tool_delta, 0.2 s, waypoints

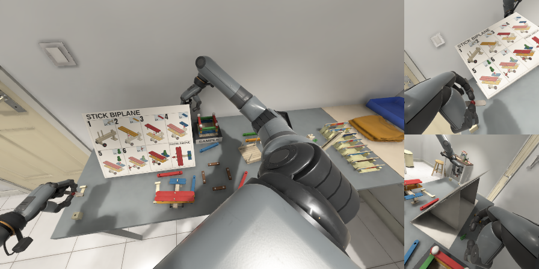R -58 441 545, 5 98 -18, -98 1 -20, 9, tips 17 29 108, 25 64 109, 6 44 75, -13 40 66. L -482 523 171, 15 89 42, 5 42 -91, 1, tips 17 -32 108, 25 -55 110, 6 -45 63, -14 -43 57. Base. Camera 609, 0 75 66, 100 0 0

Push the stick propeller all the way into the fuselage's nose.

R494527511500499500501t500500500i500500500m500500500r500501500 L515501503506493517499t502491496i499509495m500500500r500500500 B500500500
